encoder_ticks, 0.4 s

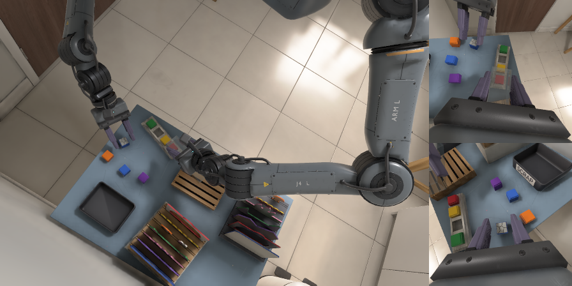R joints 20 36 -55 86 -37 -11 -155, 425 -77 43, 22 64 -74, 94 -33 0, 44. L joints 47 45 -90 97 -38 4 -152, 346 69 94, -12 -67 -74, -99 17 0, 42. Torso joints 640. Base. Camera 610 190 947, -38 -5 -92, -60 77 21
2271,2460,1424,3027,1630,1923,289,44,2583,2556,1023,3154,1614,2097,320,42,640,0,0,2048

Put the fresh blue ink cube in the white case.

2415,2359,1381,2872,1513,1997,240,46,2582,2556,1023,3155,1615,2096,320,33,640,0,0,2048
